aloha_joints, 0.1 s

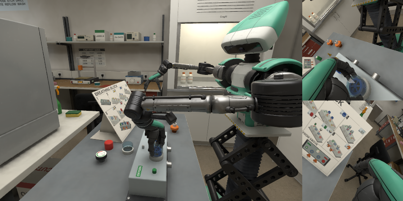R joints 99 74 -87 105 -107 65 -146, 544 -338 193, 0 0 -100, 100 0 0, 96, tips 15 -12 123, 21 106 124, 4 106 125, -13 107 122, -28 104 102. L joints 101 62 -104 79 131 -87 -100, 467 311 112, 0 1 -100, 39 92 1, 41, tips 16 -16 124, 24 -74 126, 6 -72 125, -10 -41 57, -22 -41 52. Torso joints 272. Base. Camera 433 799 438, 10 -95 -28, -99 -11 1
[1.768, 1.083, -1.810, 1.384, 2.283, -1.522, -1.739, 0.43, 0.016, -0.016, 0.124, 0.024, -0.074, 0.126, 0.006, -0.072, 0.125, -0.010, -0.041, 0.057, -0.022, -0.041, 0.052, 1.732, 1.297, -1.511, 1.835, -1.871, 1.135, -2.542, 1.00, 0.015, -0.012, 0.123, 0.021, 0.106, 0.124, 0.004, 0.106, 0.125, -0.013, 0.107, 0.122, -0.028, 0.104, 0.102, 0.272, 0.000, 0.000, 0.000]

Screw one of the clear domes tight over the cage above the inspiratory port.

[1.748, 0.987, -1.791, 1.289, 2.248, -1.685, -1.939, 0.28, 0.016, -0.034, 0.121, 0.022, -0.062, 0.123, 0.006, -0.060, 0.122, -0.010, -0.042, 0.056, -0.021, -0.041, 0.051, 1.732, 1.296, -1.511, 1.836, -1.872, 1.137, -2.540, 1.00, 0.015, -0.012, 0.123, 0.021, 0.106, 0.124, 0.004, 0.106, 0.125, -0.013, 0.107, 0.122, -0.028, 0.104, 0.102, 0.272, 0.000, 0.000, 0.000]
